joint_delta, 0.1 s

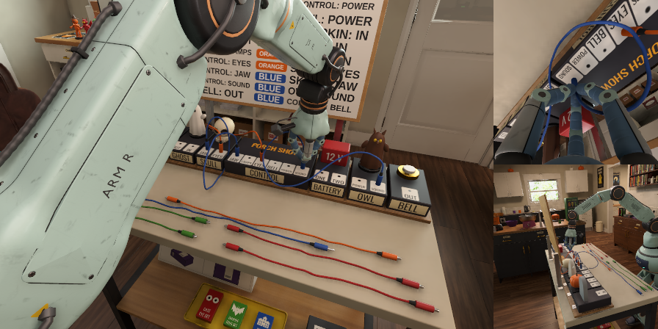R joints 15 33 75 10 53 -35, 592 -141 94, 18 5 -98, 95 25 18, 1, tips 0 -8 146, 8 5 147, -7 5 147. Torso joints 200. Base. Camera -41 -224 491, 77 30 -56, 36 -93 0

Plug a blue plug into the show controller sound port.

R500508507501489498499t500509496i487492493m513492493 B500500500
